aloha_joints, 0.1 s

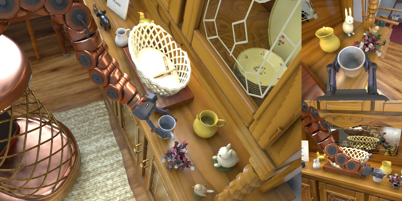R joints -7 18 -26 27 -124 13 12, 732 132 70, 89 -15 -42, -16 -99 1, 57. Torso joints 584. Camera 803 -335 953, -16 52 -84, 93 36 5
[-0.122, 0.310, -0.453, 0.474, -2.167, 0.220, 0.202, 0.59, 0.584]

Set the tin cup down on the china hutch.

[-0.109, 0.331, -0.454, 0.469, -2.160, 0.237, 0.192, 0.50, 0.584]
